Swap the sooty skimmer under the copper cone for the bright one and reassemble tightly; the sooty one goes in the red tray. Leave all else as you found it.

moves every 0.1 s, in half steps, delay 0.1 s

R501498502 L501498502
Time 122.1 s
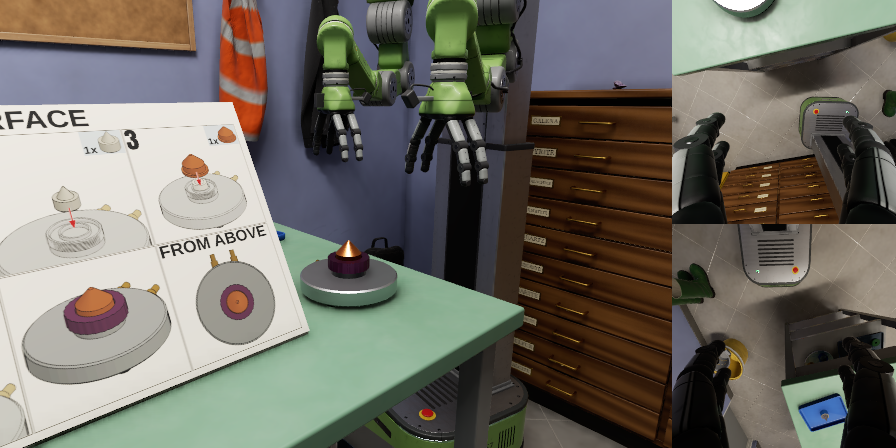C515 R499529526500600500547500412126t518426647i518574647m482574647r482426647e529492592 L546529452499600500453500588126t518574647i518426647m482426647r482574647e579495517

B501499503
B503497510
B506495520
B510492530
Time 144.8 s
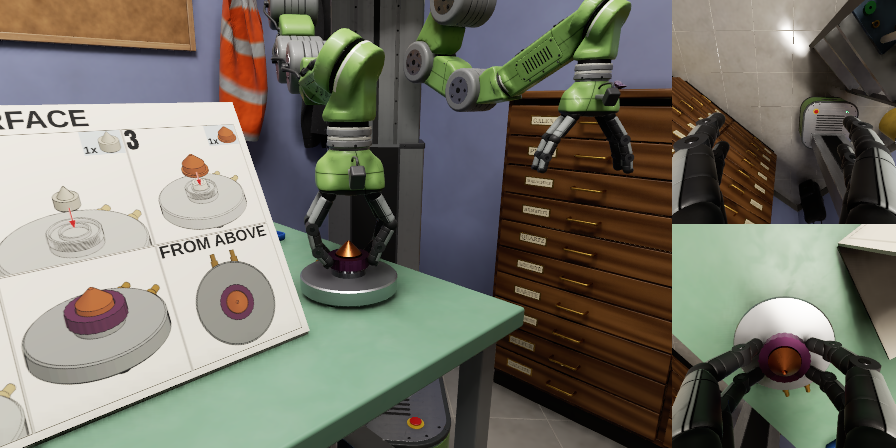C515 R504552408500600500401500490048t519469646i518532646m482532646r482468646e488484484 L613529467500600499400500510126t518574647i518426647m482426647r482574647e578495530

R497500504500582500500i500506500m500506500r500494500
R499498503500606500500i500504500m500504500
R499498503500614500500r500498500
R499498503500614500500
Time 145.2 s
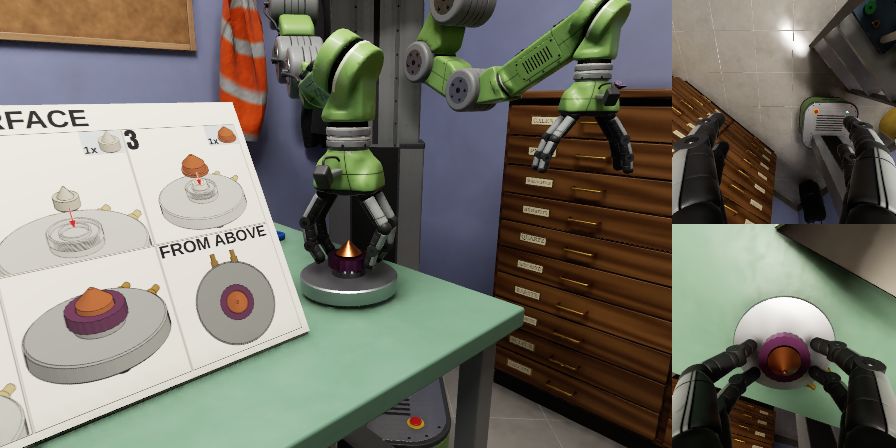C515 R504552408500600500413500549059t518463646i518537646m482537646r482463646e488486484 L613529467500600499400500510126t518574647i518426647m482426647r482574647e578495530

R499498503500614500500
R498498501500614500500
R497498504500614500500
R497498504500614500500
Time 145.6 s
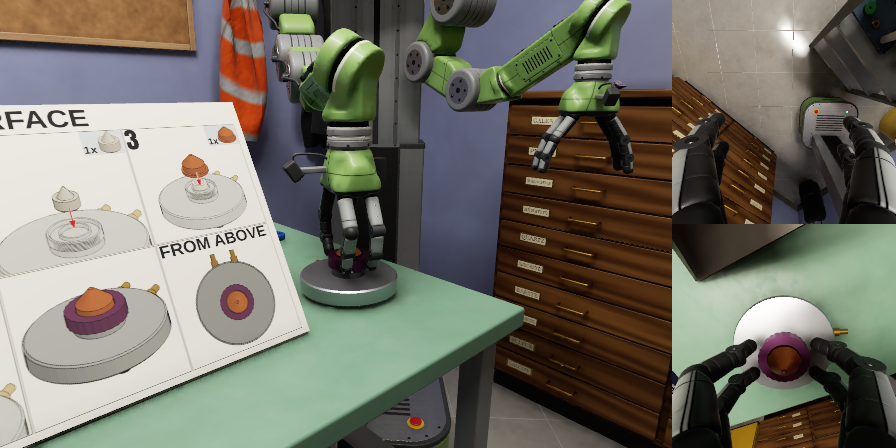C515 R504552408500600500478500598059t518462646i518537646m482537646r482463646e488489484 L613529467500600499400500510126t518574647i518426647m482426647r482574647e578495530

R499500503500614500500
R499498503499614498500
R499498503499614498500
R497500504502614499500
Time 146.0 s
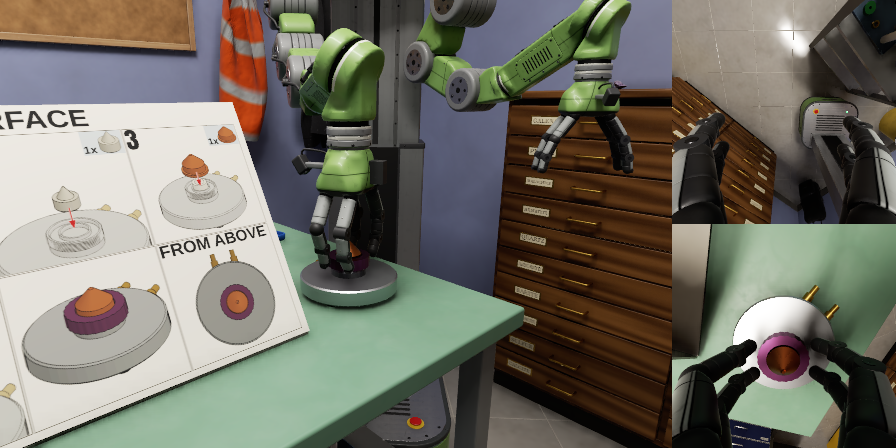C515 R504552408500600499558500582059t518462646i518537646m482537646r482463646e488491484 L613529467500600499400500510126t518574647i518426647m482426647r482574647e578495530

R496498502502614499500
R496498502500614500500
R499498503500614500500
R499498503500614500500
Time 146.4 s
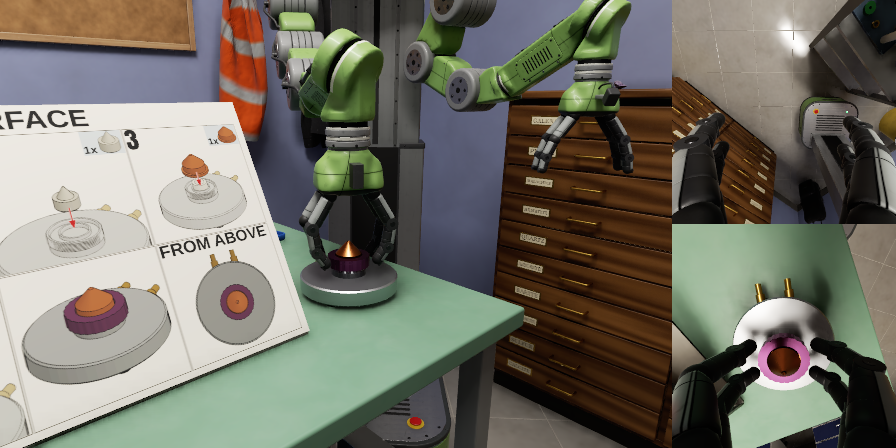C515 R503552408500600500599500512059t518462646i518537646m482537646r482463646e488492484 L613529467500600499400500510126t518574647i518426647m482426647r482574647e578495530

R499498503500614500500
R499498503500614500500
R499498503500614500500
R497498504500596500500t500505500i500495500m500495500r500505500
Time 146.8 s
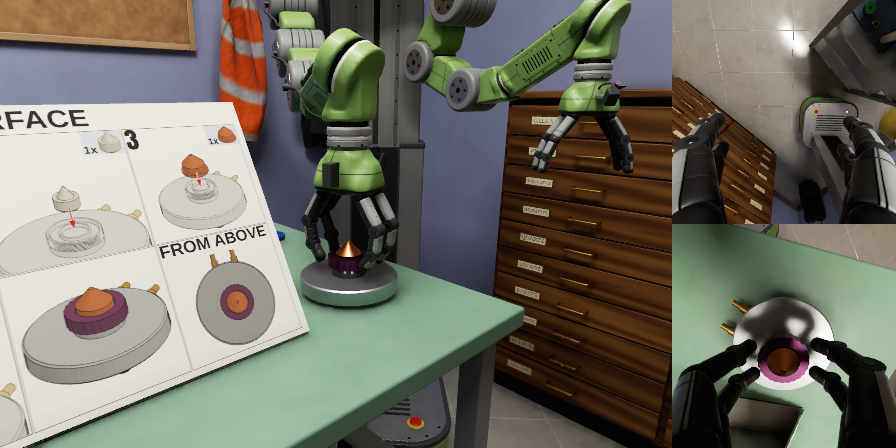C515 R504552408500600500576500435059t518462646i518537646m482537646r482463646e488493484 L613529467500600499400500510126t518574647i518426647m482426647r482574647e578495530

R497498504499568498500t500511500i500489500m500489500r500511500
R497500504499538498500t500511500i500488500m500488500r500512500
R499498503500516500500t500502500i500495499m500495499r500505499
Rt500508498i500485496m500484496r500515496
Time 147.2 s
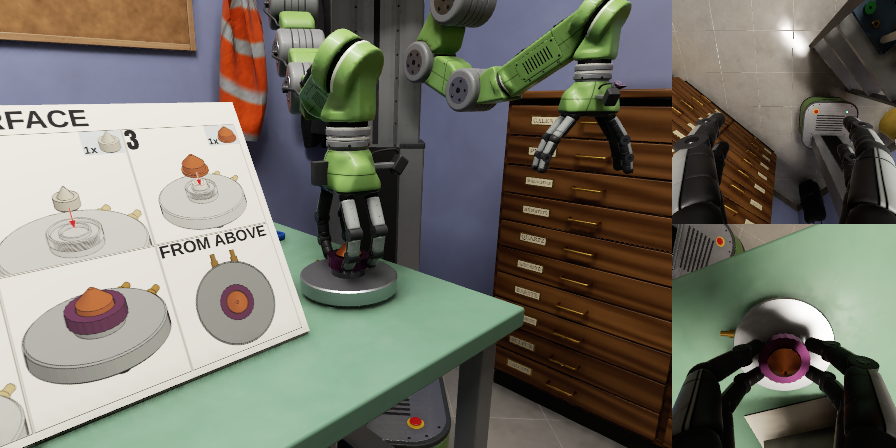C515 R504552408500600500541500409045t518470646i518531647m482532647r482469647e488494484 L613529467500600499400500510126t518574647i518426647m482426647r482574647e578495530

Rt500518494i500472490m500471490r500529490
Rt500524492i500466487m500464486r500536486
R497498504m500466487
R497498504500492500500i500469488
R497500504500454500500
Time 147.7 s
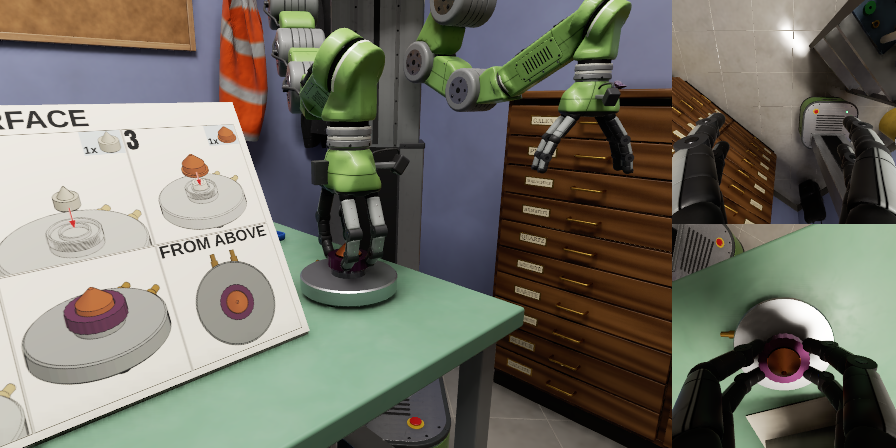C515 R504552408500600500541500409040t519472646i518528645m482529646r482470646e488493484 L613529467500600499400500510126t518574647i518426647m482426647r482574647e578495530

R499500503499412498500i500468488
R499500503499390498500
R499500503500386500500
R499500503500386500500
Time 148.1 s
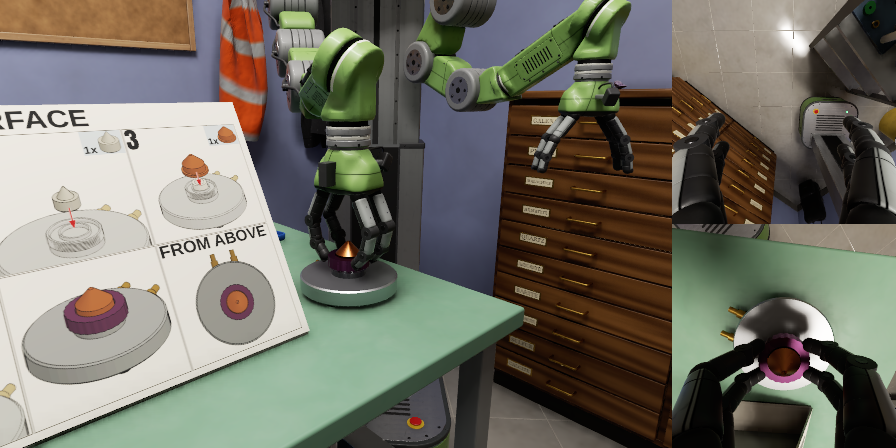C515 R503552408500600500581500442040t519472646i518528645m482529646r482470646e488493484 L613529467500600499400500510126t518574647i518426647m482426647r482574647e578495530

R499500503499386498500
R499500503499386498500
R499500503500386500500
R499500503500386500500
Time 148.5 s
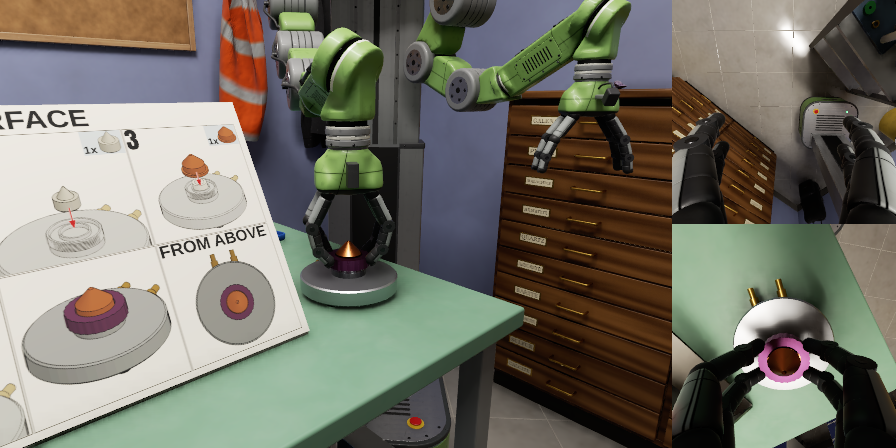C515 R503552408500600500598500521040t519472646i518528645m482529646r482470646e488492484 L613529467500600499401500510126t518574647i518426647m482426647r482574647e578495530

R499500503500386500500
R499500503500386500500
R499500503500386500500
R499500503499386498500
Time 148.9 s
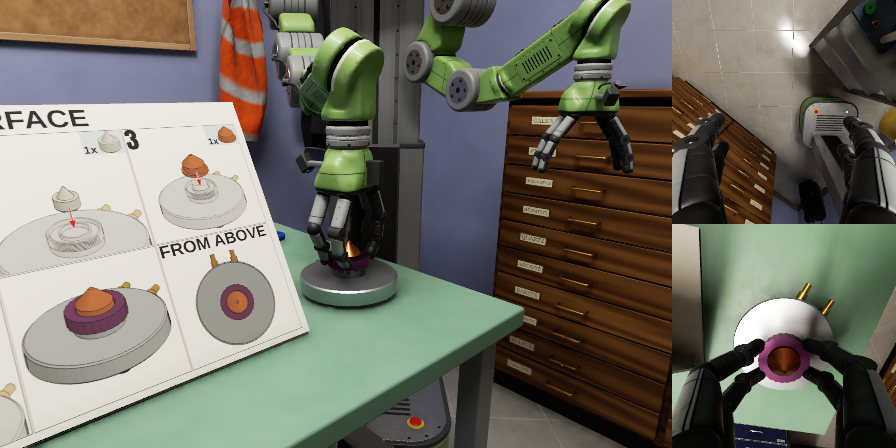C515 R503552408500600500551500586040t519472646i518528645m482529646r482470646e488490484 L613529467500600499400500510126t518574647i518426647m482426647r482574647e578495530

R499500503500386500500
R502500504500386500500
R502500504500386500500
R500500504500386500500
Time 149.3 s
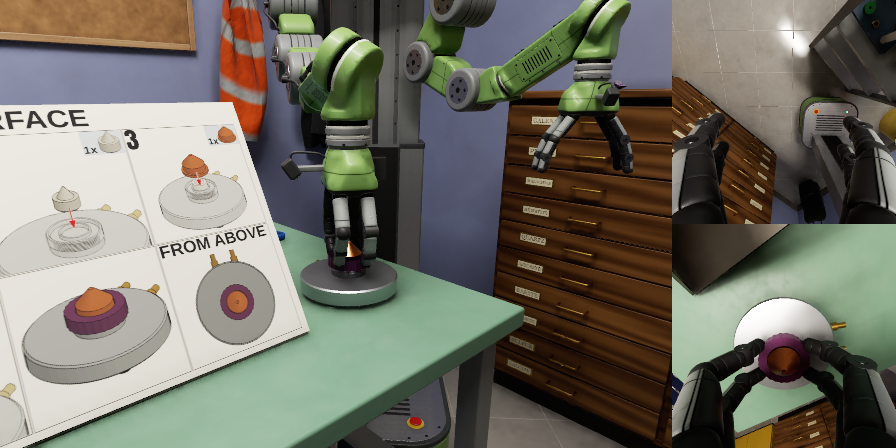C515 R503552408500600500470500595040t519472646i518528645m482529646r482471646e488489484 L613529467500600499400500510126t518574647i518426647m482426647r482574647e578495530

R500500504500386500500
R500500504500386500500
R500500504500386500500
R500500504500386500500
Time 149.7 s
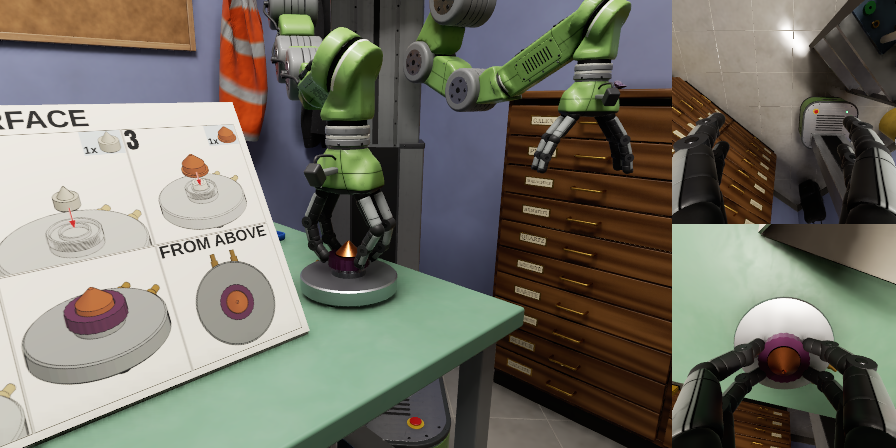C515 R503552408500600500409500542040t519472646i518528645m482529646r482471646e487487484 L613529467500600499400500510126t518574647i518426647m482426647r482574647e578495530

R500500504500386500500
R500500504500386500500
R500498504500392500500
R500494504500418500500
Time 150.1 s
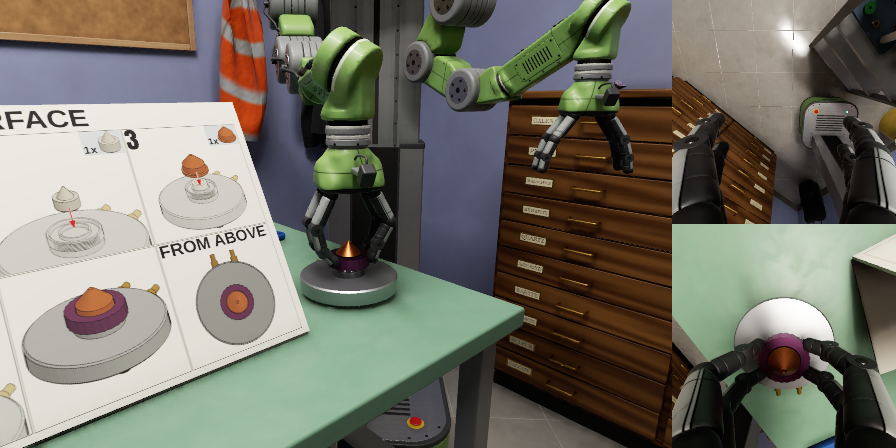C515 R503551408500600500408500461040t519472646i518528646m482529646r482471646e488484484 L613529467500600499400500510126t518574647i518426647m482426647r482574647e578495530

R499490503498448501500
R499490503498476501500
hold
hold
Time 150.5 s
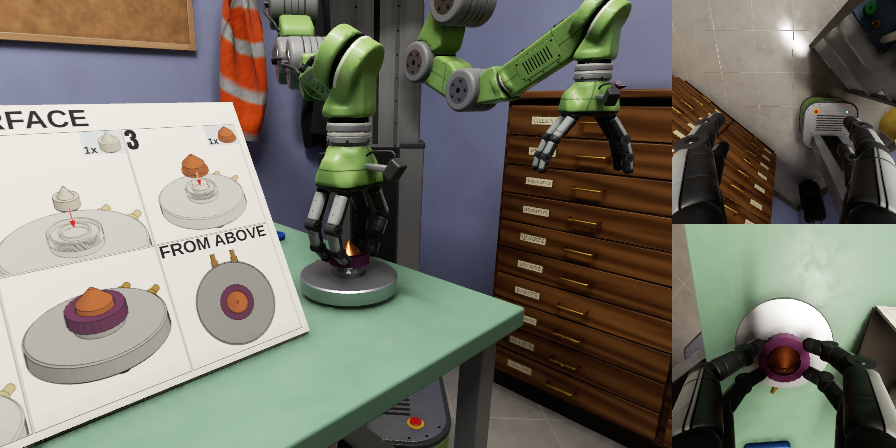C515 R504550408500600500432500426040t519472646i518528646m482529646r482471646e488482484 L613529467500600499400500510126t518574647i518426647m482426647r482574647e578495530

Ri501468488m501467487r501533487
hold
hold
R497484504499514498500i501468488m501467487r501533487
R497466506499528498500i501468488m501467487r501533487
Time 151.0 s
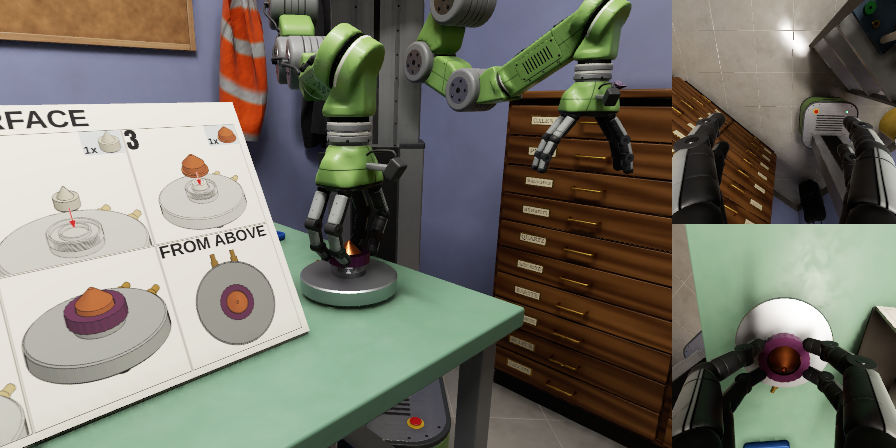C515 R504550408500600500432500427040t519472646i518528646m482529646r482471646e488482484 L613529467500600500400500510126t518574647i518426647m482426647r482574647e578495530

R491454514500534500500i501468488m501467487r501533487
R484452525500536500500i501468488m501467487r501533487
R469474548502536499500i501468488m501467487r501533487
R455500569502536499500i502468488m502467487r502533487
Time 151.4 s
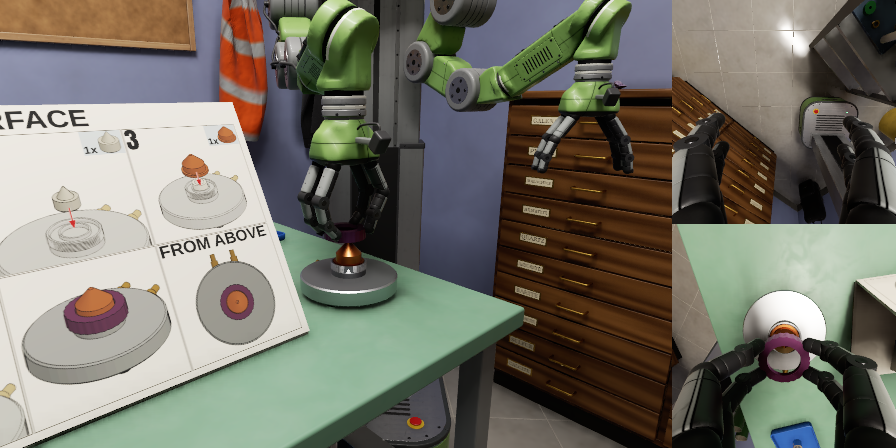C515 R502541412501600499416500446040t519472646i518528646m482529646r482471646e487482487 L613529467500600500400500510126t518574647i518426647m482426647r482574647e578495530

R447516580503536501500i502468488m502467487r502533487
R448518582503536501500i502468488m502467487r502533487
R448518582503536501500i502468488m502467487r502533487
R448520582503536501500i502468488m502467487r502533487
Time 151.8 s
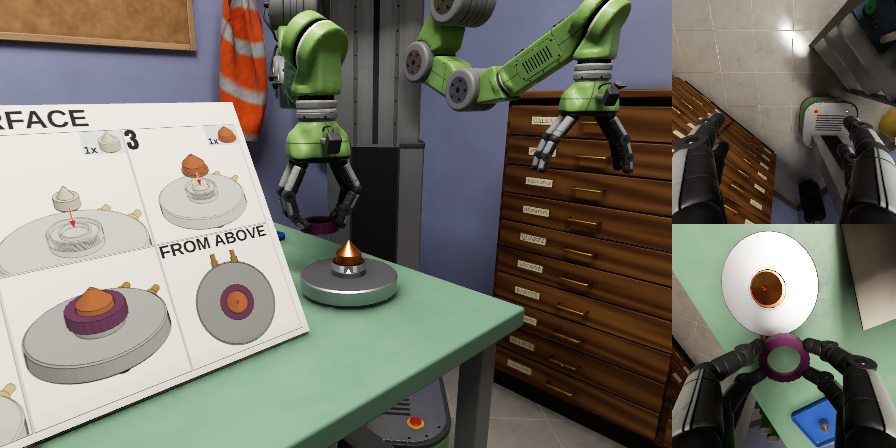C515 R491544428501600499405500470040t519472646i518528646m482529646r482471646e481491502 L613529467500600500400500510126t518574647i518426647m482426647r482574647e578495530

R449522579503536501500i502468488m502467487r502533487
R452528575503536501500i502468488m502467487r502533487
R463540558503536501500i502468488m502467487r502533487
R478554535503536501500i502468488m502467487r502533487
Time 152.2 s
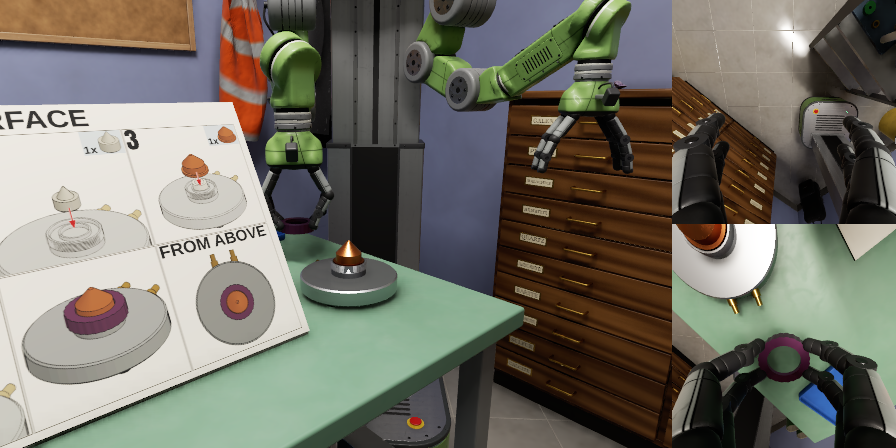C515 R481549443501600499400501496040t519472646i518528646m482529646r482471646e476499518 L613529467500600500400500510126t518574647i518426647m482426647r482574647e578495530

R491552516503530501500i502468488m502467487r502533487
R496540505501524502500i502468488m502467487r502533487
R498528501500514500500i502468488m502467487r502533487
R499518503t499516494i502476492m502474491r502526491
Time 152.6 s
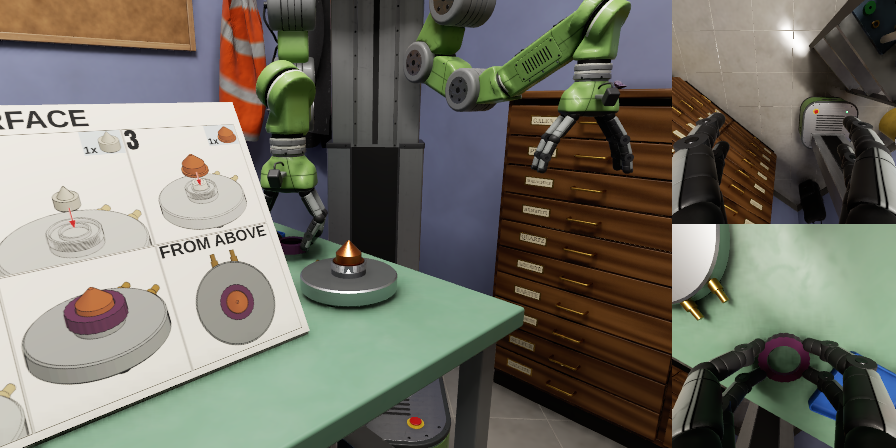C515 R479559446500600500401500516040t519472646i518528646m482529646r482471646e475505522 L613529467500600500400500510126t518574647i518426647m482426647r482574647e578495530

R500510504t500506498i501491498m501491498r501509498
R500506504t500499500i500501500m500501500r500499500
Rt500499500i500501500m500501500r500499500
Rt500498500i500501500m500501500r500499500
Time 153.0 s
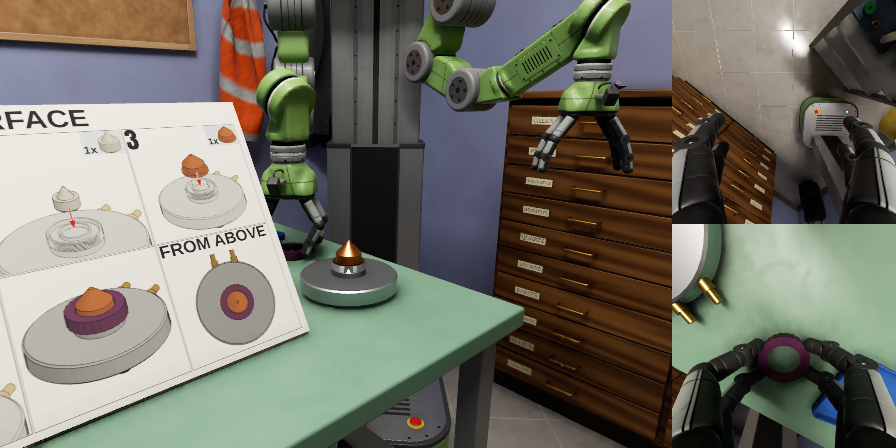C515 R479561446500600500401500517044t519471646i518530646m482531646r482469646e475506523 L613529467500600499400500510126t518574647i518426647m482426647r482574647e578495530

Rt500498500i500501500m500502500r500499500
Rt500494500i500505500m500505500r500495500
Rt499492500i500509500m500508500r500492500
Rt499493501i500509501r500491501
Ri500505501r500496501
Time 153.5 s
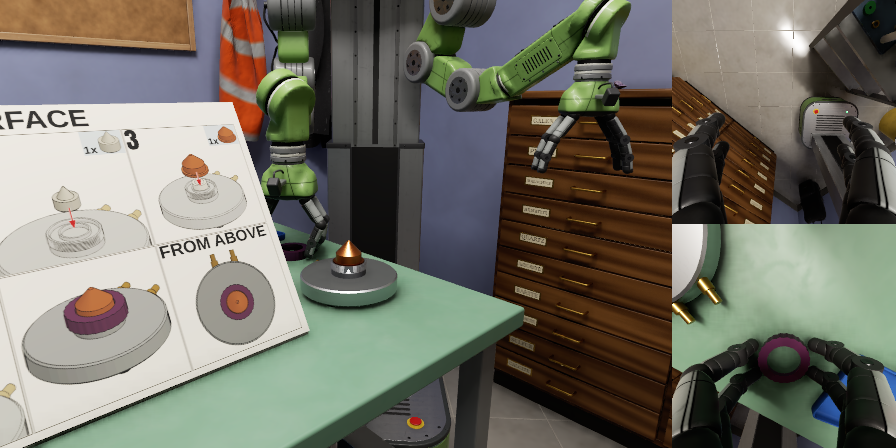C515 R479561446500600500401500517057t519464646i518536646m482537646r482463646e475506523 L613529467500600499400500510126t518574647i518426647m482426647r482574647e578495530

Rm500501500r500499500
hold
R498492501i500499500
R498476501
R502454499t500505500i500495500m500495500r500505500
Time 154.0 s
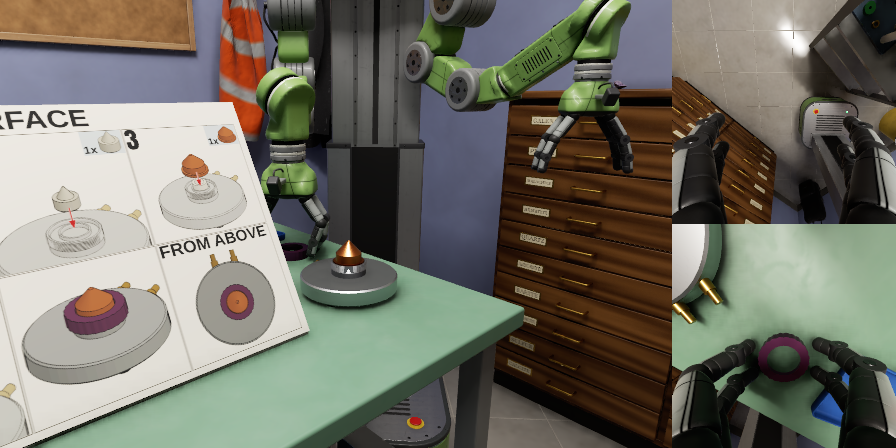C515 R479560446500600500401500517063t518461647i518539647m482539646r482461646e475506523 L613529467500600499400500510126t518574647i518426647m482426647r482574647e578495530

R504434495t500511500i500490500m500490500r500510500
R516432478t500512500i500488500m500488500r500512500
R534446448t500503500i500495500m500495500r500505500
R548462425t500511497i500483496m500484496r500516496
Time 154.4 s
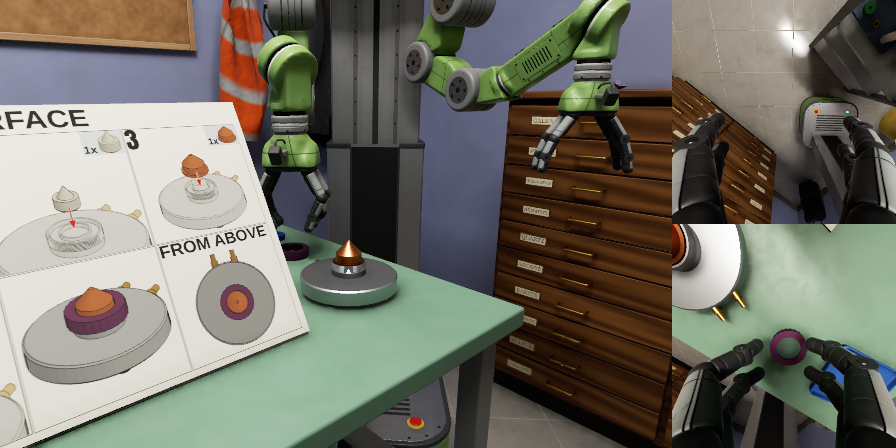C515 R482548443500600500401500517043t518471647i518530647m482530646r482470646e476501520 L613529467500600499400500510126t518574647i518426647m482426647r482574647e578495530

R554472415t500502500i500497500m500497500r500503500
R555478412t500508498i500490497m500491498r500509498
R555478412t500498501i500504501m500504502r500496502
R553478420t500498501
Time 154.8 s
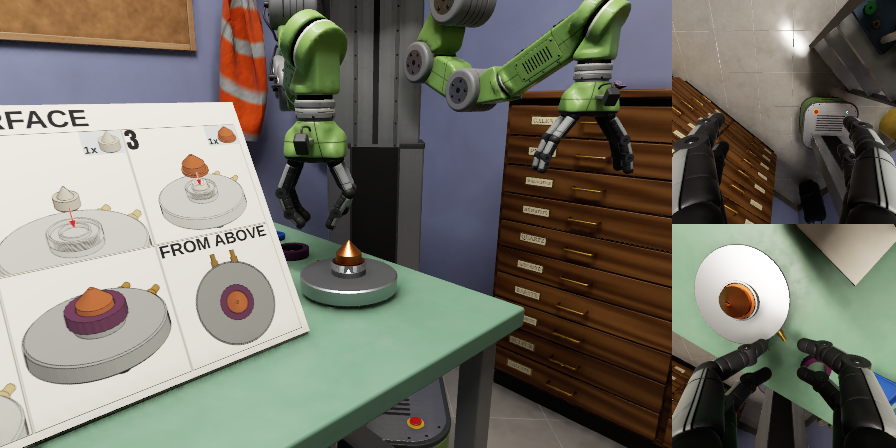C515 R493543424500600502401500517029t518477645i518521645m482522645r482478645e481493501 L613529467500600499401500510126t518574647i518426647m482426647r482574647e578495530

R546480433i500505502
R534486448
R523490463
R513494477
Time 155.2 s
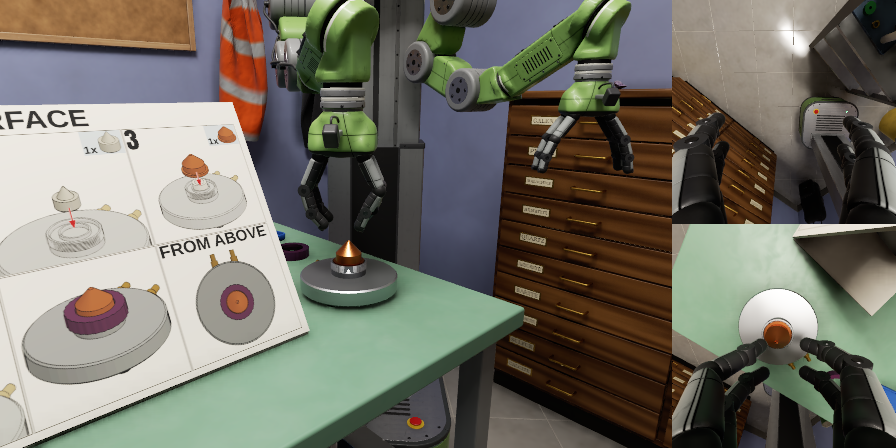C515 R502539411500600501401499517036t518474647i518526647m482525646r482474647e487483487 L613529467500600499401500510126t518574647i518426647m482426647r482574647e578495530

hold
R500498500497500499500
hold
hold
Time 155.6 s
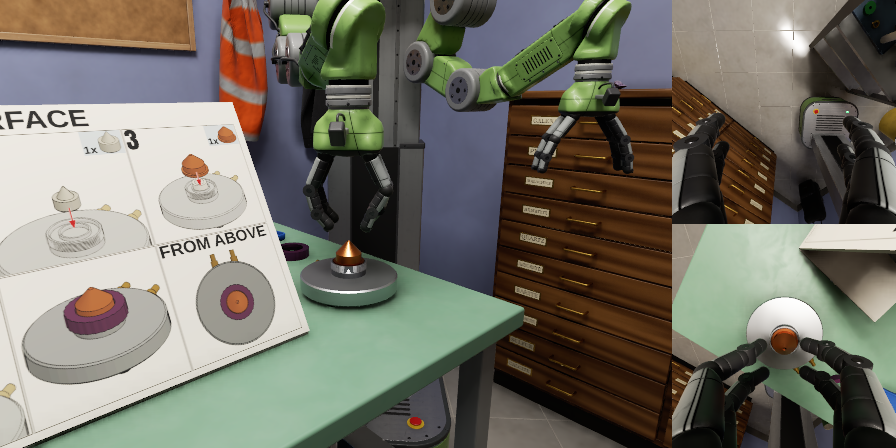C515 R504539408500600500401500517036t518474647i518526647m482526646r482474647e488481484 L613529467500600499400500510126t518574647i518426647m482426647r482574647e578495530

R497500504
hold
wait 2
R498518501
R498536501
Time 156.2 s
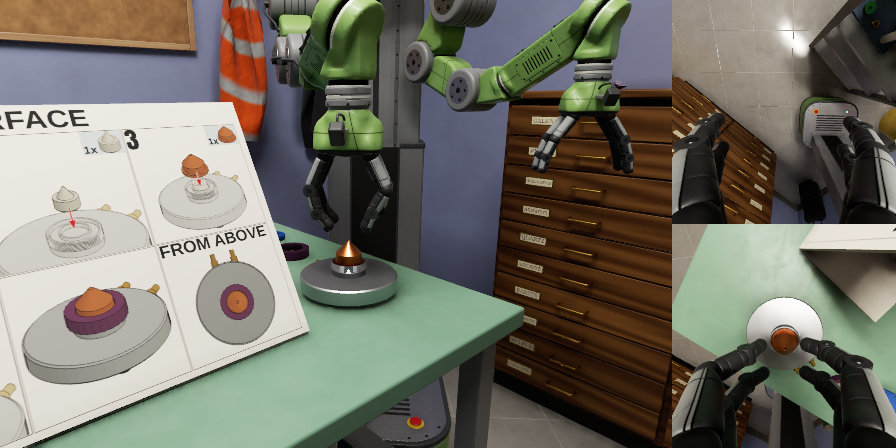C515 R504539408500600500401500517036t518474647i518526647m482526646r482474647e488481484 L613529467500600499400500510126t518574647i518426647m482426647r482574647e578495530

R499542503
R498536501
R498528501
R497520504t500503500i500497500m500498500r500503500
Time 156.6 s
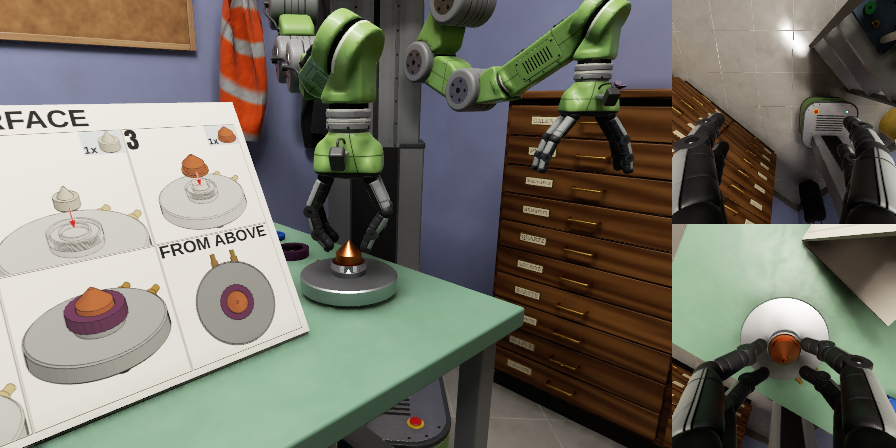C515 R504547408500600500401500517036t518474647i518526647m482526646r482474647e488484484 L613529467500600499400500510126t518574647i518426647m482426647r482574647e578495530

R497512504t500509500i500491500m500492500r500508500
R497506504t500512500i500488500m500488500r500512500
Rt500511500i500488500m500488500r500511500
R499500503t500504498i500494498m500495498r500506498
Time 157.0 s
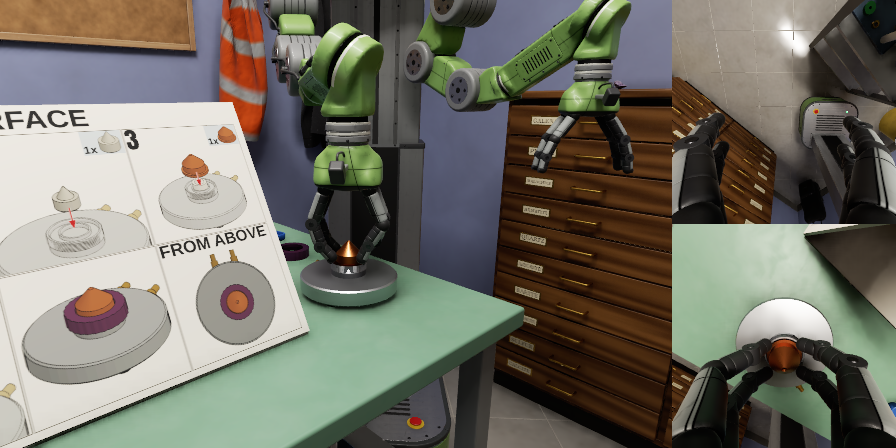C515 R503550408500600500401500517022t518482647i518520647m482520647r482480647e488485484 L613529467500600499400500510126t518574647i518426647m482426647r482574647e578495530

Rt500506496i500490495m500490495r500510495
Rt500511495i500483492m500483492r500517492
Rt500512495m500482492r500518492
Rm500484493r500517493
